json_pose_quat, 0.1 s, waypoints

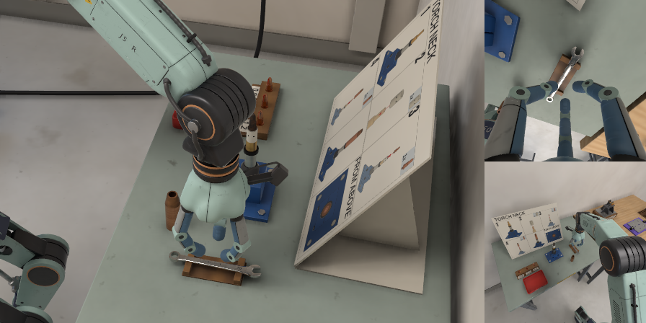R 494 -293 66, 0 -1 -100, -18 -98 0, 28, tips 0 -22 146, 19 11 146, -19 11 147. Camera 526 -1018 907, 0 73 -68, 100 3 4
{"arm": {"position": [0.494, -0.293, 0.066], "rotation": [0.003, 0.996, -0.092, 0.003], "gripper": 0.028, "thumb": [0.000, -0.022, 0.146], "index": [0.019, 0.011, 0.146], "middle": [-0.019, 0.011, 0.147]}}

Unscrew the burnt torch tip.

{"arm": {"position": [0.501, -0.266, 0.158], "rotation": [0.004, 0.997, -0.082, 0.001], "thumb": [0.000, -0.022, 0.147], "index": [0.018, 0.011, 0.146], "middle": [-0.018, 0.011, 0.146]}}
